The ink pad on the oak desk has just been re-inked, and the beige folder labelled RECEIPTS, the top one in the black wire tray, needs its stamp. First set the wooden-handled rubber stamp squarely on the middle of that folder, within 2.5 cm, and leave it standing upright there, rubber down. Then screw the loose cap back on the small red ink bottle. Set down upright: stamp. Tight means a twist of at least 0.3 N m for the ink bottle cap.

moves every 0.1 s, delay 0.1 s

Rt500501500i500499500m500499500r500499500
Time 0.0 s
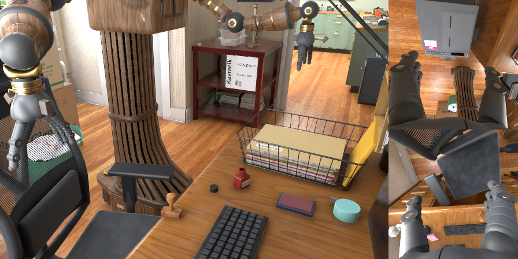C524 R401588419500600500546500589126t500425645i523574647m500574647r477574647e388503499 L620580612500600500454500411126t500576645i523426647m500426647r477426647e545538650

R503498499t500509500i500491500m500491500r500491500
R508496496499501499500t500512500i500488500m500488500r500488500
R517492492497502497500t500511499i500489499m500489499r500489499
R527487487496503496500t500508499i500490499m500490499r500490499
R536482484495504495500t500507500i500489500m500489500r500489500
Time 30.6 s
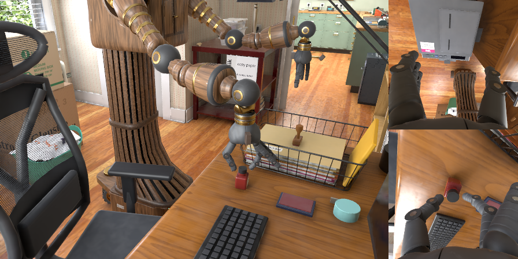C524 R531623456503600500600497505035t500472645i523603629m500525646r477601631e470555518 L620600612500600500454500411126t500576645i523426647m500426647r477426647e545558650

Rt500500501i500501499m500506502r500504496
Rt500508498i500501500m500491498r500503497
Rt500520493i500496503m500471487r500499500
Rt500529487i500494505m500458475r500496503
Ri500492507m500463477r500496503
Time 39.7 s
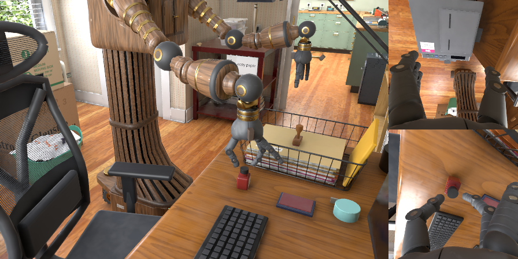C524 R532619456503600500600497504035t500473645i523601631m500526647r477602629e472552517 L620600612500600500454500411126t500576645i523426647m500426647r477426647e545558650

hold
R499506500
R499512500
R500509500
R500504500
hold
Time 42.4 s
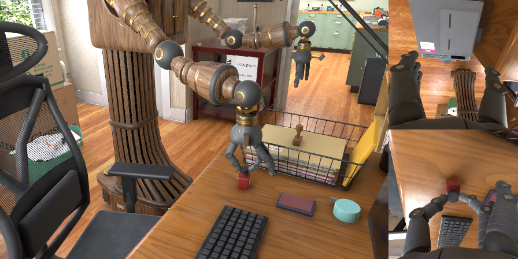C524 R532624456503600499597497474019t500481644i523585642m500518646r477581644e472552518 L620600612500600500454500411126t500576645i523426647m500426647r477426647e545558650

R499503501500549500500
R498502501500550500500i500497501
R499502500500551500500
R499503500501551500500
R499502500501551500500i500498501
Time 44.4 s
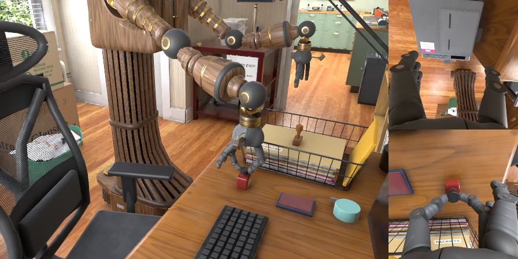C524 R532624456498600501411497546019t500481644i523578645m500518646r477577645e479542516 L620600612500600500454500411126t500576645i523426647m500426647r477426647e545558650

R499499501t500517493m500473488
Rt500506498m500490497
R499499500t500499500m500501500
R499496500t500499500
R499493500
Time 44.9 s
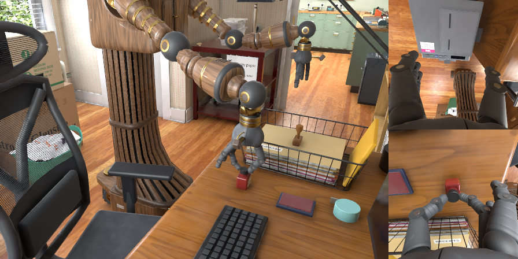C524 R532624456497600501411497545021t500479644i523578645m500519646r477577645e478544516 L620600612500600500454500411126t500576645i523426647m500426647r477426647e545558651

R500491500
R500491500500497500500t500496500i500502499m500504500r500502499
R500494500500479500500t500495500i500513493m500505500r500512494
R500498500500460500500i500514492m500505501r500517491
R500500500500453500500t500496501i500514492r500514492
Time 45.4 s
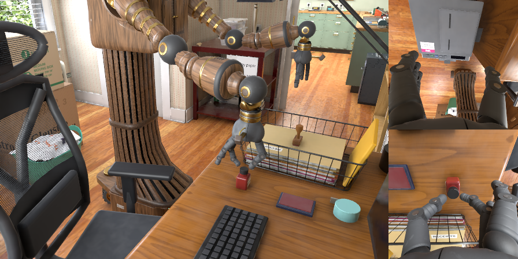C524 R532620456497600501405497532027t500477644i523581644m500522646r477580644e476547517 L620600612500600500454500411126t500576645i523426647m500426647r477426647e545558651

R500500500500452500500i500513491r500513491
R500500500500451500500i500510492m500501500r500510492
R499501501500451500500t500499500m500501500
R500500500500451500500i500504496
R500500500500451500500i500503498r500502498
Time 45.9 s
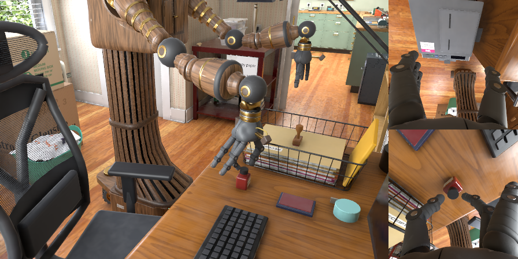C524 R532621456497600498417497444034t500473645i523598633m500525647r477600631e475550518 L620600612500600500454500411126t500576645i523426647m500426647r477426647e545558650

R500500500500451500500
R499501500500451500500i500504496
R500501500500451500500
R499501500500451500500i500502498
R500501500500451500500
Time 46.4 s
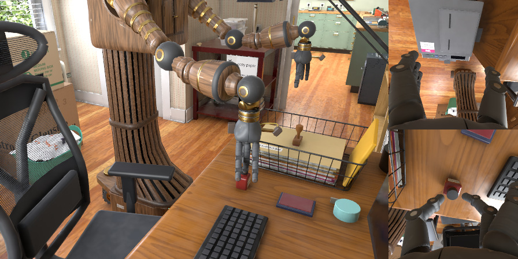C524 R532621455500600497497497400035t500473645i523602630m500525647r477602629e473552518 L620600612500600500454500411126t500576645i523426647m500426647r477426647e545558650

R500501500500451500500
R500501501501451500500
R500501500501451500500
R500501500500451499500
R499502501500454500500
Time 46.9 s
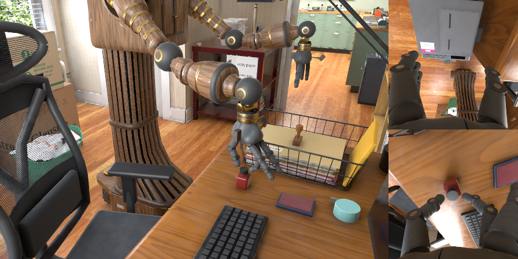C524 R532622455502600498579497439035t500473645i523603629m500525647r477602629e472552518 L620600612500600500454500411126t500576645i523426647m500426647r477426647e545558650

R499501501500472500500
R501499500500491500500
R500500500
R500500500500500500500
hold
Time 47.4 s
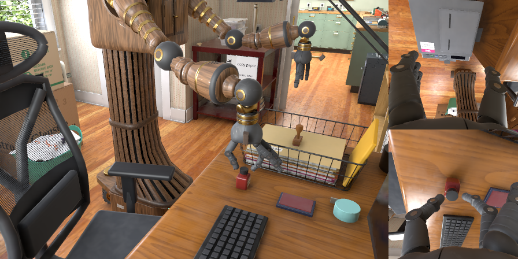C524 R532623456503600499598497479035t500473645i523603629m500525647r477602629e472552517 L620600612500600500454500411126t500576645i523426647m500426647r477426647e545558651

R499499500
L500502500
Re497511500 L500507500e500508500
R500499501e496517500 L499512500e500514500
Re496518499 L499514500e500515500
Re498513499 L500512500e500513500
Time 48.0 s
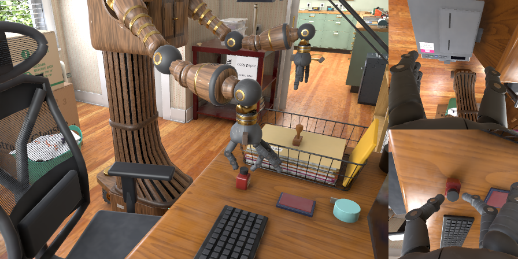C524 R532623456503600499598497479035t500473645i523603629m500525647r477602629e471556517 L620603612500600500454500411126t500576645i523426647m500426647r477426647e545561650

R499500500e499510499 L500509501e500510500
Re499505499 L500504501e500505500
hold
hold
R499501500
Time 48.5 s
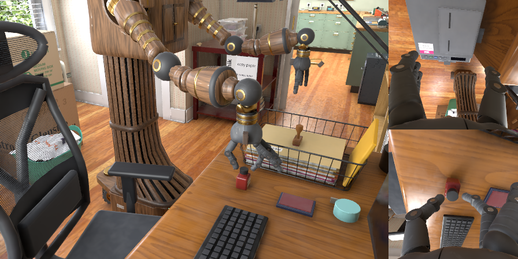C524 R532623456503600499598497479035t500473645i523603629m500525647r477602629e470561517 L620608612500600500454500411126t500576645i523426647m500426647r477426647e545565651

R499503500t500504500m500496500
Rt500505500m500495500
Rt500505500m500495500
Rt500505500m500495500
Rt500505500m500495500
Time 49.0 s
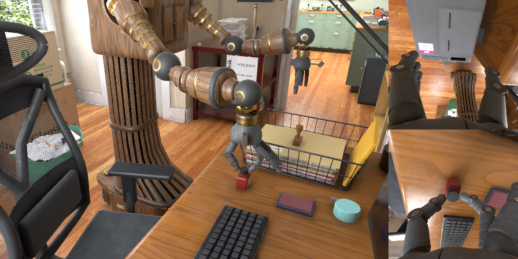C524 R532623456503600499598497479026t500477645i523603629m500521647r477602629e470561517 L620608612500600500454500411126t500576645i523426647m500426647r477426647e545565651

Rt500501500m500499500
Rt500510496i500497503m500483493r500498502
Rt500520491i500494505m500469484r500494505
Rt500524489i500494505m500465481
Rt500522490i500494505m500468483r500494505
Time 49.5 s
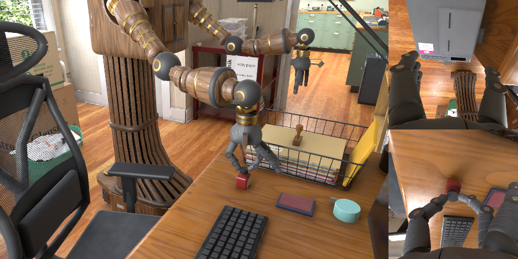C524 R532623456503600499598497479017t500480644i523599632m500515645r477599632e470561517 L620608612500600500454500411126t500576645i523426647m500426647r477426647e545565651

Rt500518493i500494505m500475488r500494505
Rt500513495i500493505m500478489r500493505 L500500499
Rt500510496i500493505m500482491r500493505
Rt500507498i500494504m500485493r500493504
Rt500504499i500494504m500489495r500493504
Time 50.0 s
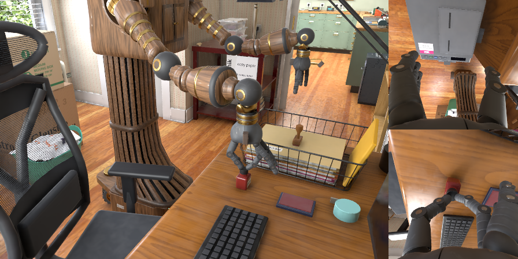C524 R532623456503600499598497479005t500487642i523590639m500511644r477590639e470561517 L620608612500600500454500411126t500576645i523426647m500426647r477426647e545565651

R499506501t500502500m500492497r500494503
R499509501t500500501m500494498r500494503
R499512501t500499501m500496498r500494503
R499515501t500497501i500501499m500498499
R499518501t500496502i500502498m500499500r500499500
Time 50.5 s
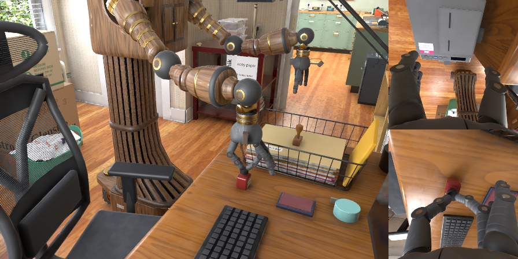C524 R532623456503600499598497479005t500488641i523585642m500511644r477581644e471560517 L619607612500600500454500411126t500576645i523426647m500426647r477426647e545565651

R499521501501503500500t500497502m500497500r500502499
R499521501501521500500t500501501i500499500m500493498r500502499
R499521501501540501500t500505500i500496502m500487495r500501500
R499521502502548501500i500494503m500486495r500498501
R499521502502550500500t500506499i500494503m500485494r500497501
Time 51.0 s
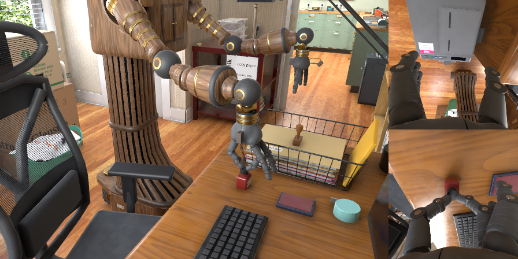C524 R532623455503600497582496443005t500488641i523584642m500511643r477582643e471560517 L619607613500600500454500411126t500576645i523426647m500426647r477426647e545565651

R498521502502551500500i500495502r500497501
R498521502502551501500m500487495
R499520501501551501500t500503501m500492498
R499520500501551500500t500500502m500497500
R499520501501550500500t500499503m500499501
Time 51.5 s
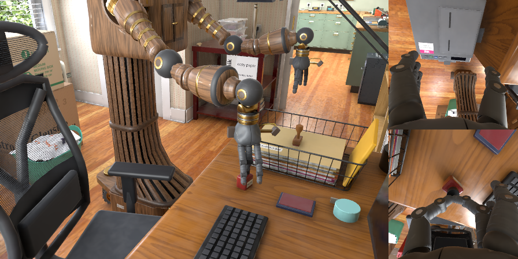C524 R532623456500600496501496400000t500491639i523578645m500504640r477578645e472560518 L619607613500600500454500411126t500576645i523426647m500426647r477426647e545565651

R500520501501550501500t500498503m500500502
R501520500501551501500t500497503m500501502
R500521500501552501500t500497503m500500502
R499521501501549501500
R499521501501542501500t500498503m500497501
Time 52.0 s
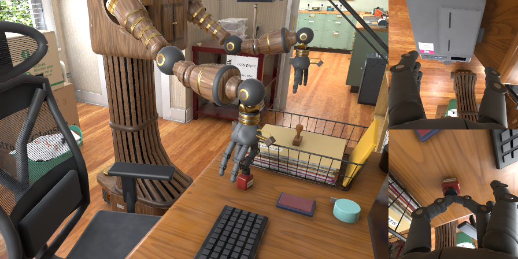C524 R532623455498600498419497441000t500492639i523578645m500506640r477578645e474557517 L619607613500600500454500411126t500576645i523426647m500426647r477426647e545565651

R499521501501535501500t500499502m500495500
R498521501501531501500t500500502m500494500
R498521501501527501500t500499503
R498521501501523502500
R497521501501517502500t500498503m500495500
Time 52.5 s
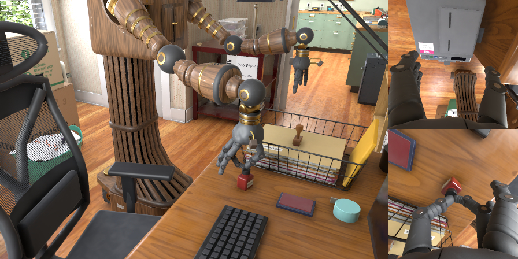C524 R532623455499600499400499497000t500493638i523578645m500506641r477578645e475555517 L619607613500600500454500411126t500576645i523426647m500426647r477426647e545565651

Rt500497503
R497521501502503502500m500497501
Rt500495504m500498502
hold
Rm500499502
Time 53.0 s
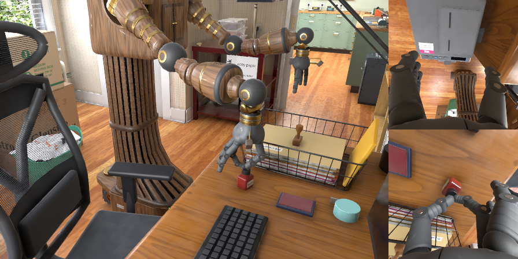C524 R533623455498600499400498509000t500493638i523578645m500506641r477578645e476554517 L619607613500600500454500411126t500576645i523426647m500426647r477426647e545565651

hold
R497522501501505501500t500494504m500500502
R497522501501509501500
R497522501501511502500
R497522501501511502500
R497521501502508502500t500496504m500497501
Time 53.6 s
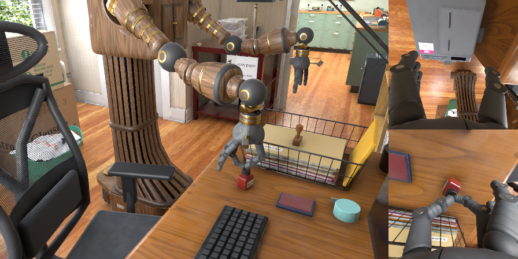C524 R533623455498600499402498521000t500493638i523578645m500507641r477578645e476554516 L619607613500600500454500411126t500576645i523426647m500426647r477426647e545565651

hold
Rm500496501
R496521502t500496504
hold
hold
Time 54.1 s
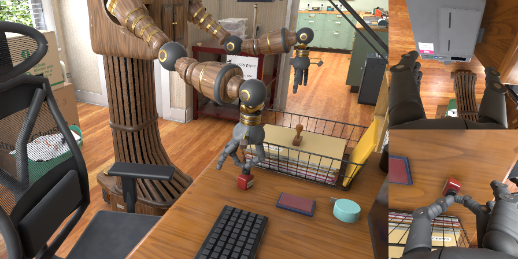C524 R533623455498600500403498526000t500494638i523578645m500506641r477578645e476553516 L619607613500600500454500411126t500576645i523426647m500426647r477426647e545565651

Rt500495504m500498501
R496522502501502501500m500499502
R496522502501507501500t500494504
R497521502501510502500t500494505
R497521502501511502500
R497522502501510502500
